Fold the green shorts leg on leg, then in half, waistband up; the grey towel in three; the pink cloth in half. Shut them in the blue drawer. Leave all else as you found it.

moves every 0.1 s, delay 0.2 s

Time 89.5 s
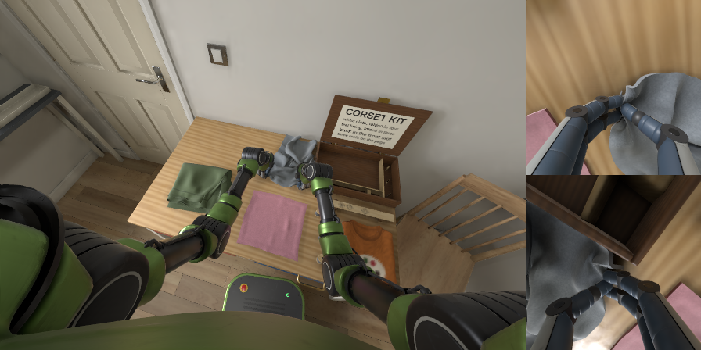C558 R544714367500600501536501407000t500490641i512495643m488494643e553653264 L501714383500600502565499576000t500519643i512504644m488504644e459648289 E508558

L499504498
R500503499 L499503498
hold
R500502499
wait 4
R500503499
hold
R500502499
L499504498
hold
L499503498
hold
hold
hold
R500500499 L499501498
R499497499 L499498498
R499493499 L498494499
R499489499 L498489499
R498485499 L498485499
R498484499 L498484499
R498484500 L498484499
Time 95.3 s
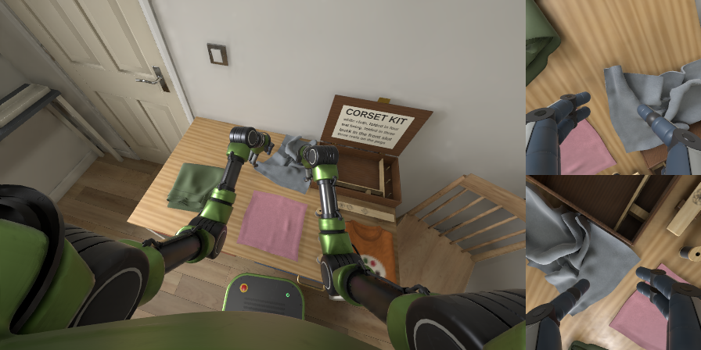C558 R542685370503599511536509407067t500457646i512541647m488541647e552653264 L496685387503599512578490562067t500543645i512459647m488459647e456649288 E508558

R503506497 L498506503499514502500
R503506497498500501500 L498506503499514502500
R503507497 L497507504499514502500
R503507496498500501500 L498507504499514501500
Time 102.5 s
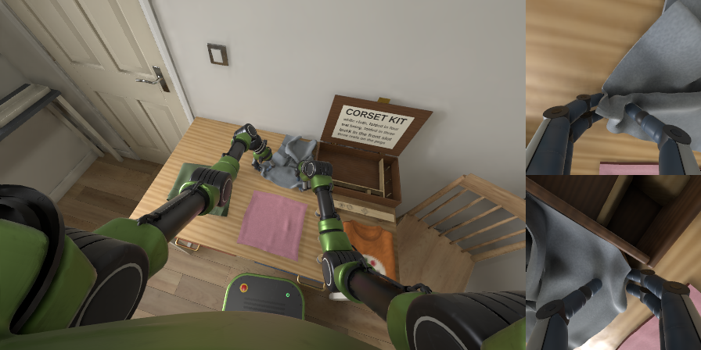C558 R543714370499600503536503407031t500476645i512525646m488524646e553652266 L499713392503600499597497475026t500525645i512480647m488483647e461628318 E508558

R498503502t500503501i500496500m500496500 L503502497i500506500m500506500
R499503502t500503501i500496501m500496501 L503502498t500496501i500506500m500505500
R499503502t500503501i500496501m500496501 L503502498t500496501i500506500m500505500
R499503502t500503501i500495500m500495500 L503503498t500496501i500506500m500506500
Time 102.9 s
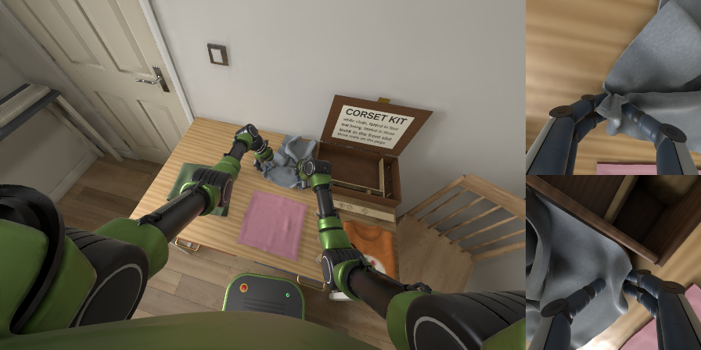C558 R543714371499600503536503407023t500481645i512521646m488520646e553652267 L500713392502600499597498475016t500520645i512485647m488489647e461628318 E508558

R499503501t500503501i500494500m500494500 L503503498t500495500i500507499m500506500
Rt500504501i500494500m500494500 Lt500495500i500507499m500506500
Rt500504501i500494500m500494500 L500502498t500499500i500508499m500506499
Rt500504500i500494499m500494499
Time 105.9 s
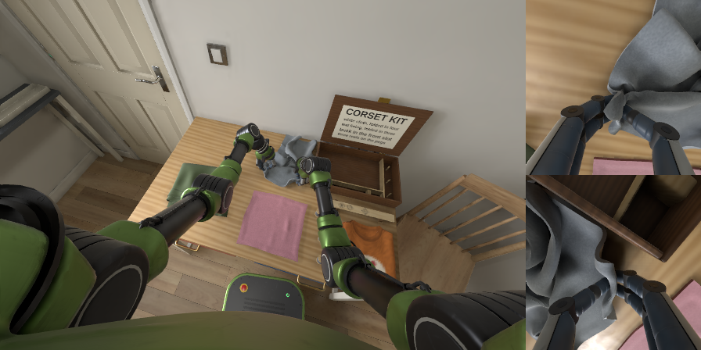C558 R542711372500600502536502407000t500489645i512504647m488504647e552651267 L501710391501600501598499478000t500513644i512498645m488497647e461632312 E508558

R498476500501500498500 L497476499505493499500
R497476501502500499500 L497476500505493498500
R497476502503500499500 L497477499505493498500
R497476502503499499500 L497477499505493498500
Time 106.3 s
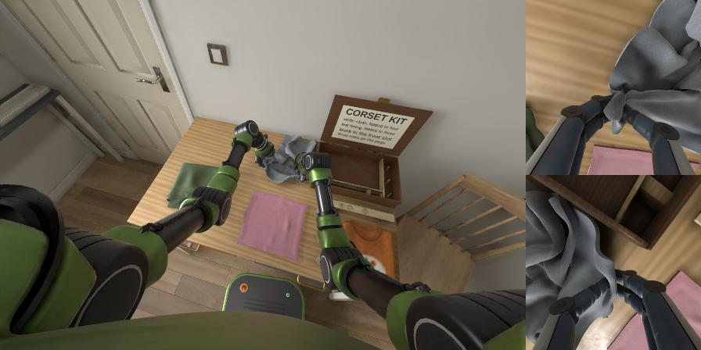C558 R541703373502600504536503407000t500489645i512504647m488504647e552652267 L500702391501600507599500485000t500513644i512498645m488497647e460638307 E508558

R498477502503499498500 L497477499505492498500
R498477503504498498500 L496477499505491497500
R498477504504498498500 L496477499505491497500
R498477505505498499500 L495478499506491497500
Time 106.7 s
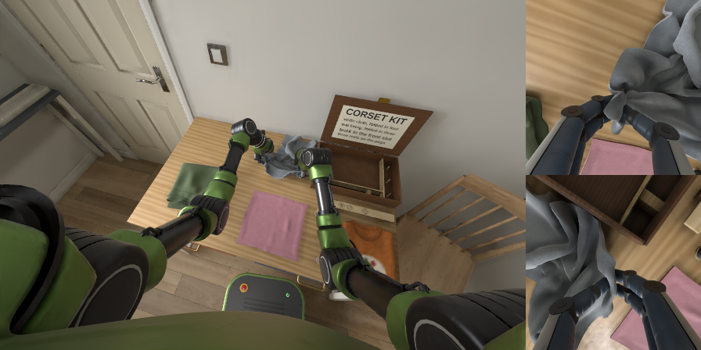C558 R540695373503600507536506407000t500489645i512504647m488504647e551652267 L499694391503599513600498493000t500512644i512498645m488497647e458642301 E508558

R498477505505498499500 L496478500506491497500
R499481505504498499500 L496481499505492497500
R499485503503498499500 L497485499504494497500
R500491502 L498491499503496498500
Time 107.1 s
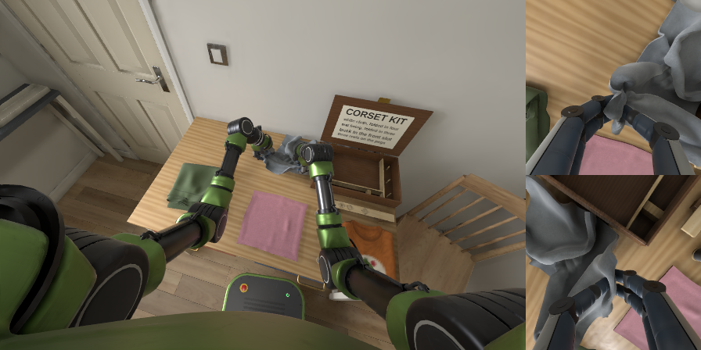C558 R540687375505599513539510408000t500489645i512504647m488504647e551651267 L498687391505598519600494504000t500512644i512498645m488497647e456645296 E508558

hold
R500498500501500500500
hold
hold
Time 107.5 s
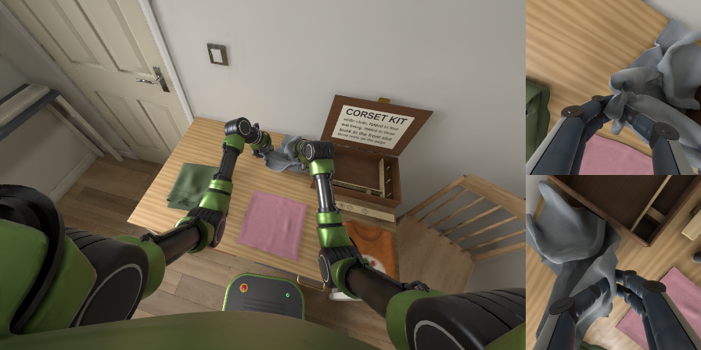C558 R539683377505599515540512409000t500489645i512504647m488504647e551651268 L497683391506597523599491509000t500512644i512498645m488497647e455646294 E508558

hold
R500493500501499500500 L500493499501499499500
R499486501503499499500 L500486500502498498500
R499476503505499498500 L499477502504496497500
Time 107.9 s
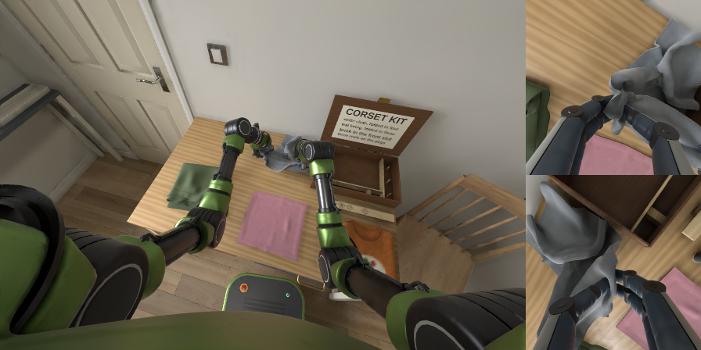C558 R539683377505599516540513409000t500489645i512504647m488504647e551651268 L497683391506597523599491509000t500512644i512498645m488497647e455646294 E508558

R498469504506499498500 L499470503505494497500
R498464505507499498500 L499465503505493496500
R498463505507499498500 L500463503505493496500
R499463505507499498500 L500463504505493496500
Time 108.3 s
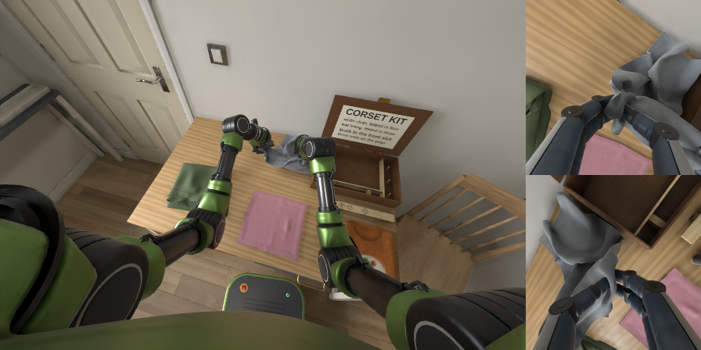C558 R539677378507598521542516410000t500489645i512504647m488504647e551651268 L497677392508596527599488513000t500512644i512498645m488497647e455646293 E508558

R499463505507499498500 L500463504506493496500
R499462505507499498500 L500463504506494496500
R499462505507499498500i500480489 L500463503506494496500
R499462505507499497500 L499462503506494496500
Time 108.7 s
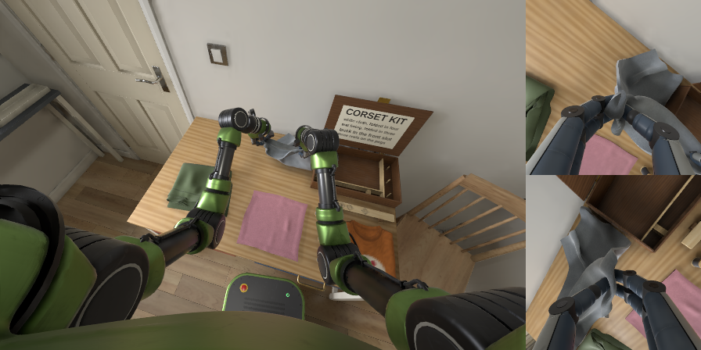C558 R539663381509595530543523413000t500489645i512504647m488504647e550650270 L497663394510593534596482521000t500512644i512499645m488497647e455646293 E508558

R499462505507499497500 L499462504506494495500
R499463505507499497500m500480489 L500462504506495495500
R500463505507500498500 L500462504506495495500
R500462505507500498500 L500462504506495496500
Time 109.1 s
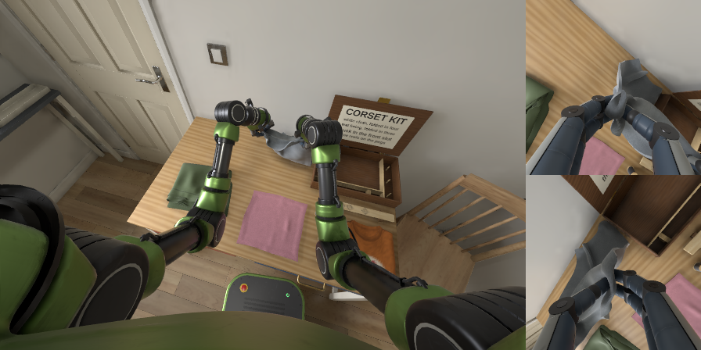C558 R538650383511592537545529416000t500489645i512504647m488504647e549649273 L497650396512590541594476526000t500512644i512499645m488497647e455646294 E508558

R500462504508499498500 L500463504505495496500
R500463504508499498500 L500463503505495496500
R500463504507499498500 L500463503506496496500
R500462504507500498500 L500462503506496496500
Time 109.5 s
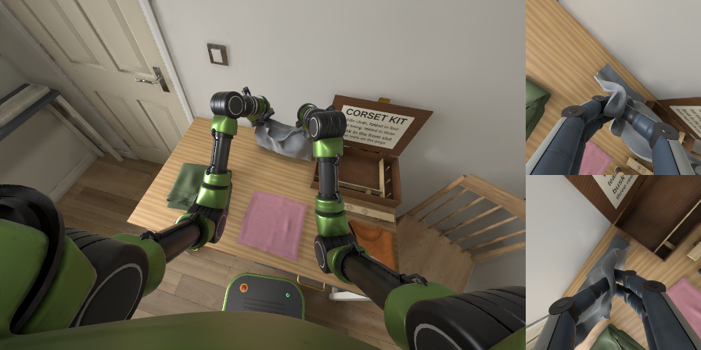C558 R539638385513588545546535419000t500489645i512504647m488504647e548647277 L497638398514587548591469529000t500512644i512499645m488497647e456644297 E508558

R500462504507500498500 L501462504506496495500
R500462504508500498500 L501462504506496495500
R500463504507500498500 L501462504506496495500
R500463503507500498500 L500463503506496496500i500515492
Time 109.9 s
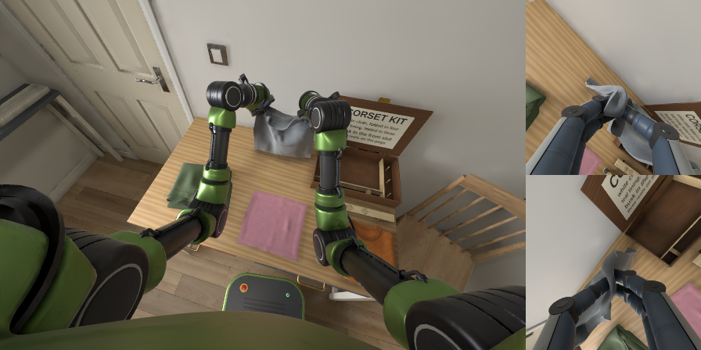C558 R539625387515584552547540422000t500489645i512504647m488504647e547645281 L497625400516583554587463531000t500512644i512499645m488497647e457642300 E508558

R500462503507500498500 L500462503506496496500
R501462503508500498500 L500462503506497496500
R501462504508500498500 L501462504506497495500
R501462504508500498500 L501462504506497495500
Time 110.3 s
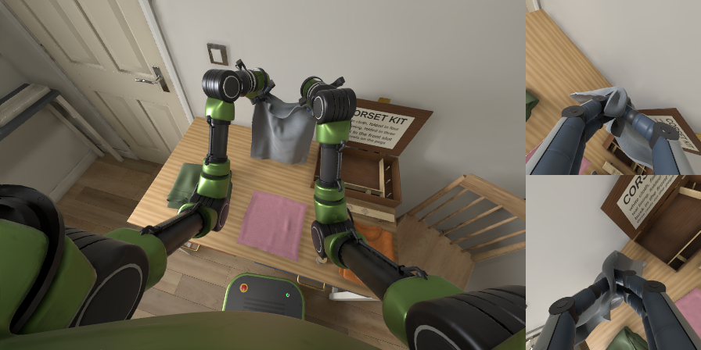C558 R539612389517579559548546425000t500489645i512504647m488504647e546642286 L497612401518578560584456532000t500512644i512499645m488497647e458640304 E508558

R501463503507500498500 L501464504506497496500
R501468502506500498500 L501468503505497497500
R501476501505500498500 L500475502504498497500
R501485500 L500484500
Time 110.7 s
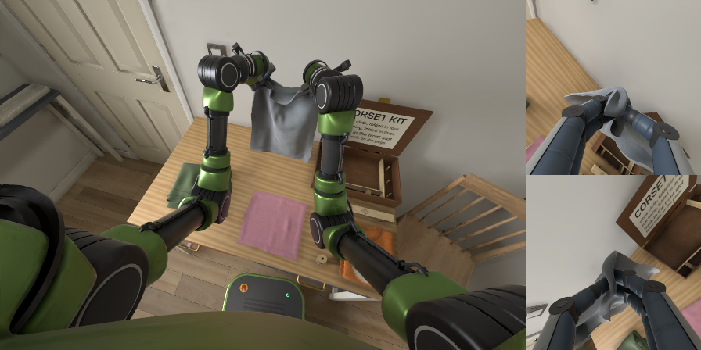C558 R539600390518573566550551430000t500489645i512504647m488504647e545638291 L497600403519573566580450532000t500512644i512499645m488497647e459636308 E508558

R500493500
R500497499
hold
hold
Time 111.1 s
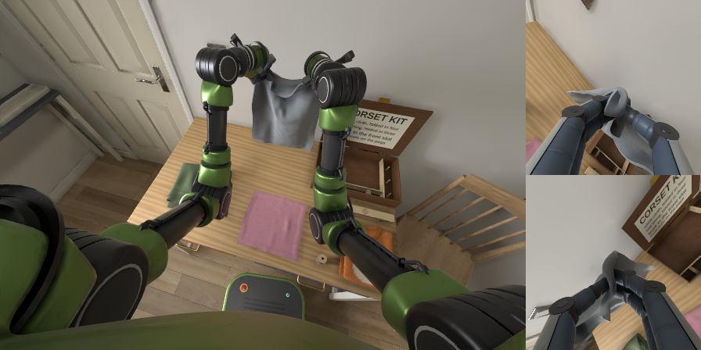C558 R539595391519571568550552431000t500489645i512504647m488504647e545636293 L498595404520571568579447532000t500512644i512499645m488497647e460634310 E508558

hold
hold
L501499498
R500499498
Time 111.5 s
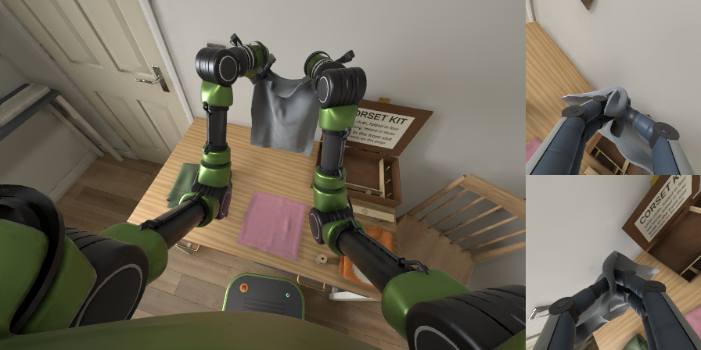C558 R539595391519571568550552431000t500489645i512504647m488504647e545636293 L498595404520571568579447532000t500512644i512499645m488497647e460634310 E508558

hold
hold
hold
hold
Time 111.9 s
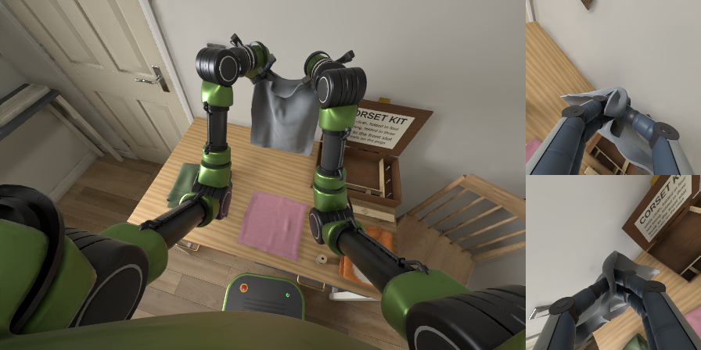C558 R539595391519571568550552431000t500489645i512504647m488504647e545636293 L498595404520571568579447532000t500512644i512499645m488497647e460634310 E508558

hold
hold
hold
hold
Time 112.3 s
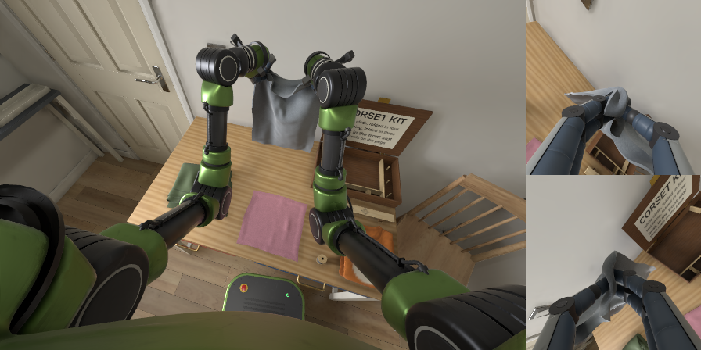C558 R539595391519571568550552431000t500489645i512504647m488504647e545636293 L498595404520571568579447532000t500512644i512499645m488497647e460634310 E508558

hold
hold
hold
hold
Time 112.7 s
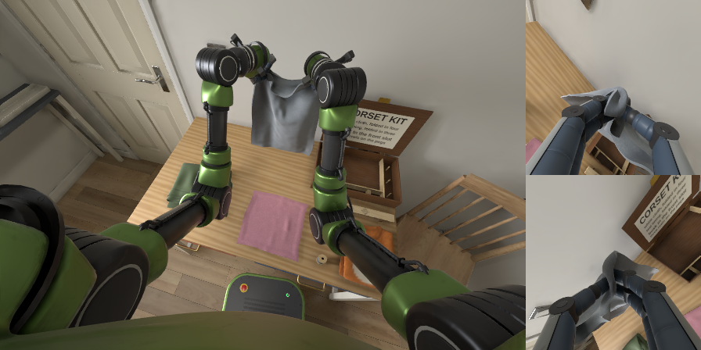C558 R539595391519571568550552431000t500489645i512504647m488504647e545636293 L498595404520571568579447532000t500512644i512499645m488497647e460634310 E508558

hold
hold
hold
hold
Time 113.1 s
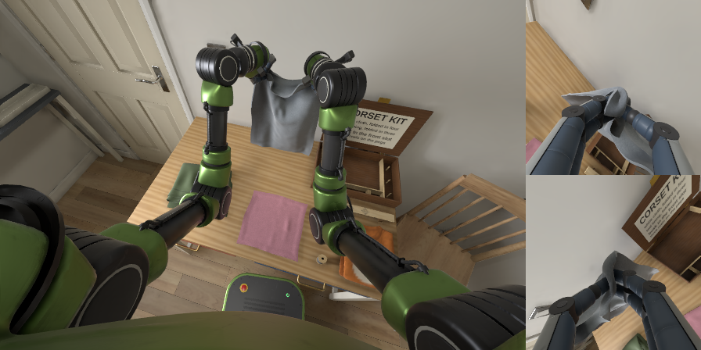C558 R539595391519571568550552431000t500489645i512504647m488504647e545636293 L498595404520571568579447532000t500512644i512499645m488497647e460634310 E508558

hold
hold
hold
hold
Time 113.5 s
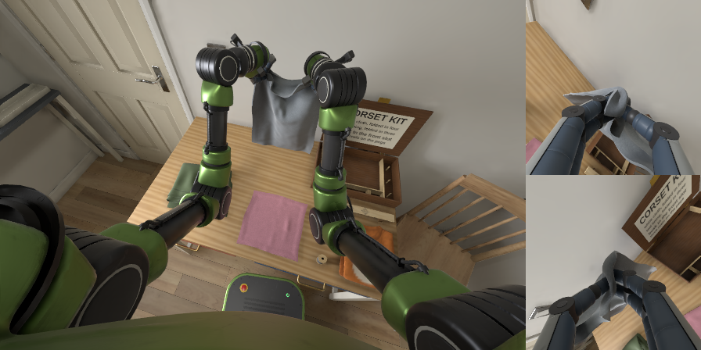C558 R539595391519571568550552431000t500489645i512504647m488504647e545636293 L498595404520571568579447532000t500512644i512499645m488497647e460634310 E508558

hold
hold
hold
hold
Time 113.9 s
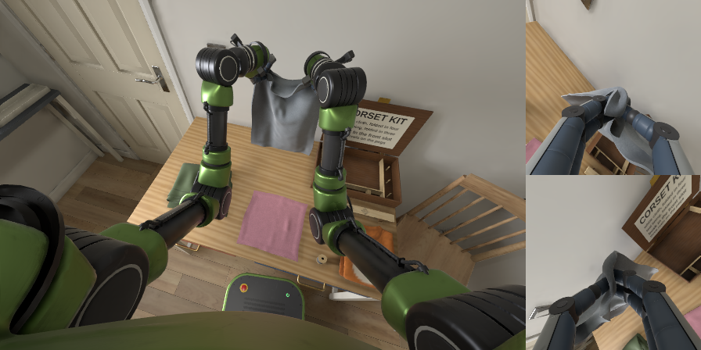C558 R539595391519571568550552431000t500489645i512504647m488504647e545636293 L498595404520571568579447532000t500512644i512499645m488497647e460634310 E508558

hold
hold
hold
hold
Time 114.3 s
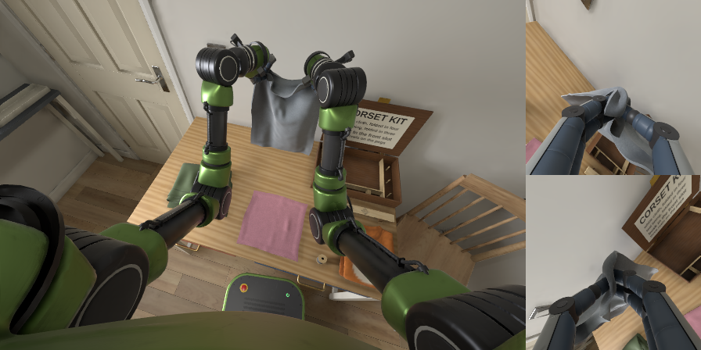C558 R539595391519571568550552431000t500489645i512504647m488504647e545636293 L498595404520571568579447532000t500512644i512499645m488497647e460634310 E508558

hold
hold
hold
R499500495 L499501495
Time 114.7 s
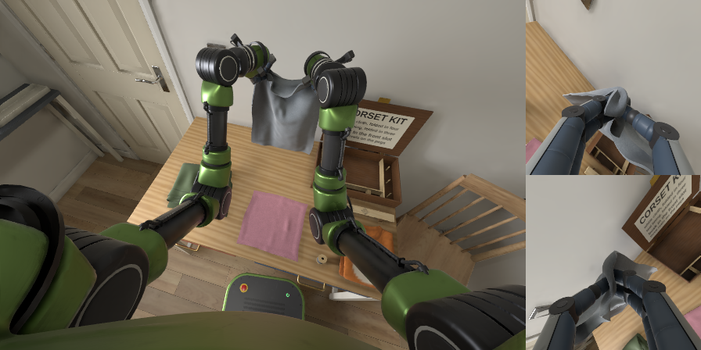C558 R539595391519571568550552431000t500489645i512504647m488504647e545636293 L498595404520571568579447532000t500512644i512499645m488497647e460634310 E508558

R498501491501501500500 L497503490
R495502485 L495505484501500500500
R493503480502500500500 L494507479
R492505477 L493508477502500500500
R493505477 L493509476
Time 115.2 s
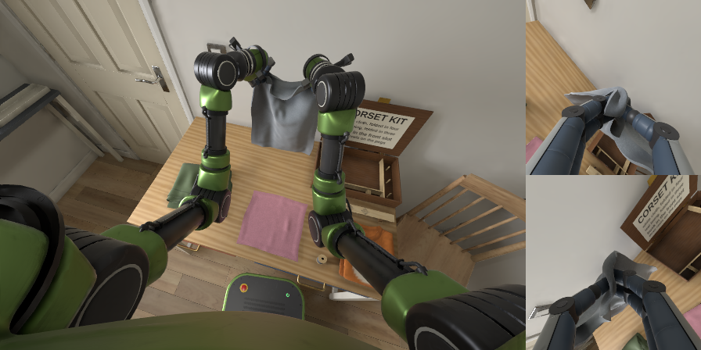C558 R538596388520570568550553431000t500489645i512504647m488504647e544638291 L497596401520570568579447531000t500512644i512499645m488497647e459636308 E508558

R493506477501501499500 L493510476
R493506478 L493511477501500499500
R493507477 L493511477
R493507477501500500500 L493510477
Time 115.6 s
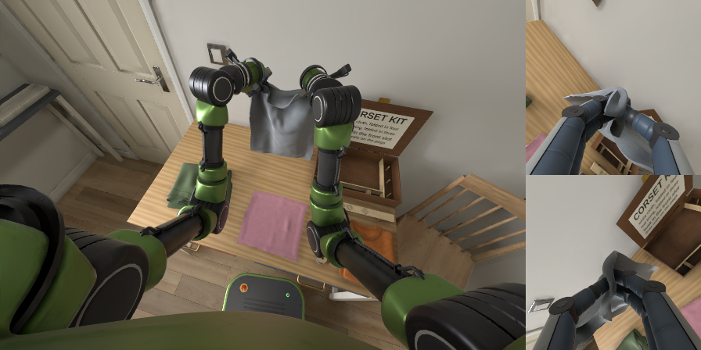C558 R536598381520569570550554432000t500489645i512504647m488504647e543641286 L494600393520569569579447530000t500512644i512499645m488497647e458641302 E508558

R493507477 L493510476
R493507477 L494511476
R493507478 L494512477
R494508478 L494512477
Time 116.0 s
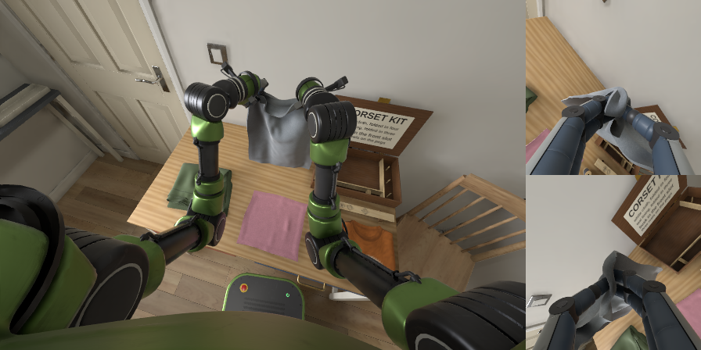C558 R533600374520568570550554433000t500489645i512504647m488504647e542645280 L492604386521569570578446530000t500512644i512499645m488497647e456646295 E508558

R495508478 L494512477
R494509477 L494512477
R494509477 L494512478
R494509478 L494513478
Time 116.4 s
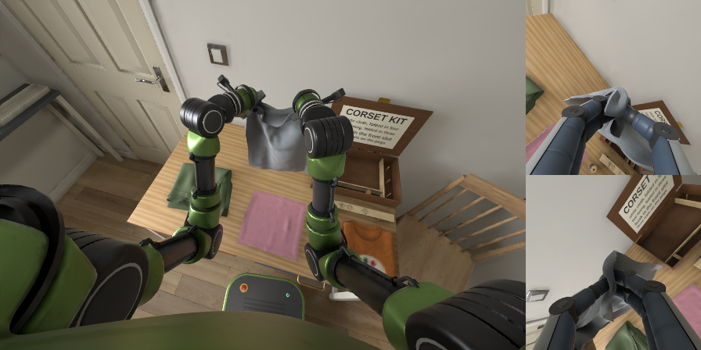C558 R531603367520568570550555433000t500489645i512504647m488504647e542648274 L490608378521569570578446530000t500512644i512499645m488497647e453650287 E508558

R494510478 L494513478
R494510478 L494514478
R494511478 L494513478
R495511479 L495514479
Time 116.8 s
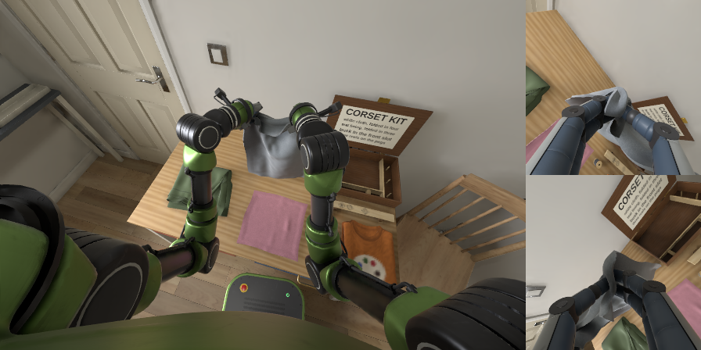C558 R529606360520568570550555433000t500489645i512504647m488504647e542651267 L488612372521569570578446530000t500512644i512499645m488497647e451653279 E508558

R495510482 L496511482
R496507486 L497509486
R498504491 L498505491
hold
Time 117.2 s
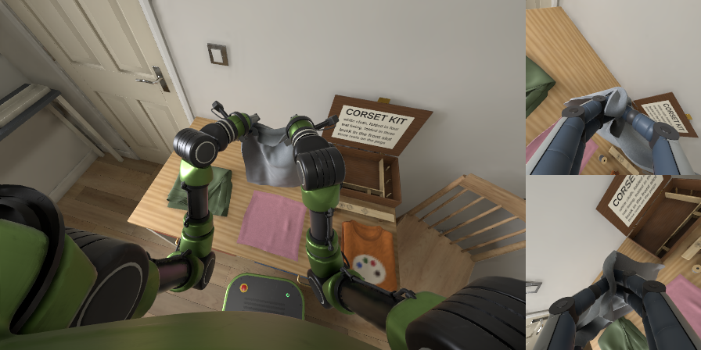C558 R527610354520568570550554433000t500489645i512504647m488504647e544654259 L486617366521569570578446530000t500512644i512499645m488497647e449655269 E508558

hold
hold
hold
hold
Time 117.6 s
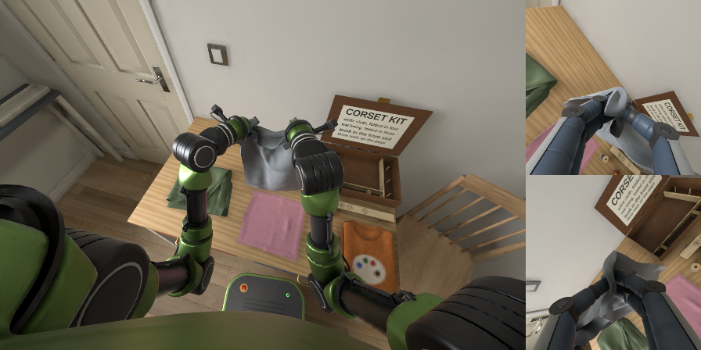C558 R527611352520568570550554433000t500489645i512504647m488504647e544654257 L485618364521569570578446530000t500512644i512499645m488497647e448656266 E508558

L500499498501500500500
hold
hold
hold
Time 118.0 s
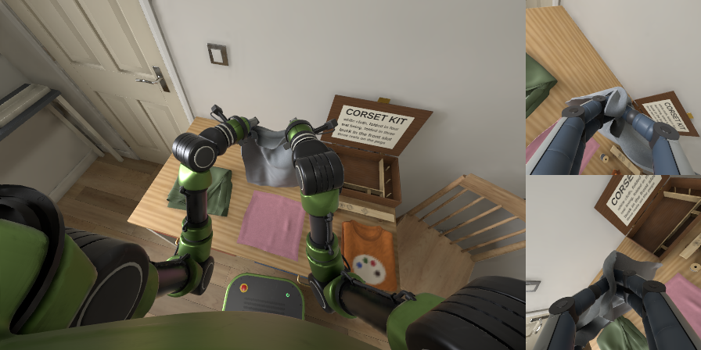C558 R527611352520568570550554432000t500489645i512504647m488504647e544654257 L485618364521568570578446530000t500512644i512499645m488497647e448656266 E508558

hold
hold
hold
hold
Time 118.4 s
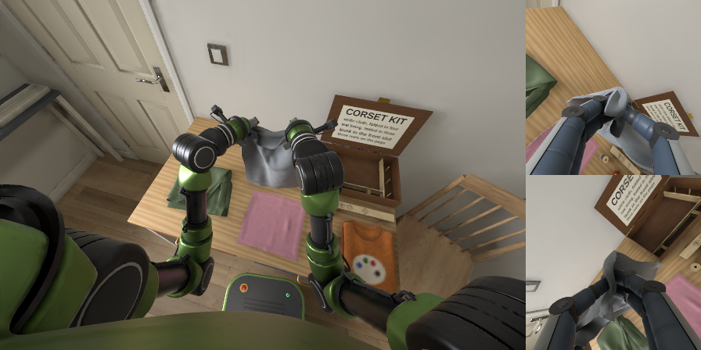C558 R527611352520568570550554432000t500489645i512504647m488504647e544654257 L485618364521568570578446530000t500512644i512499645m488497647e448656266 E508558

hold
hold
hold
hold
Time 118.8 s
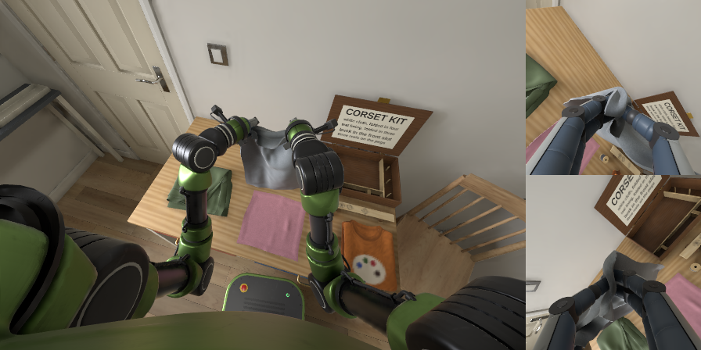C558 R527611352520568570550554432000t500489645i512504647m488504647e544654257 L485618364521568570578446530000t500512644i512499645m488497647e448656266 E508558

hold
hold
hold
hold
